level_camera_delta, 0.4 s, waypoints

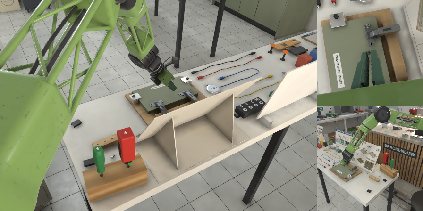R 94 713 923, 55 82 17, 50 -16 -85, 8. Base. Camera 776, 2 66 75, 100 -3 0

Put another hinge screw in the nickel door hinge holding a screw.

R529512503511502507492 B500500500
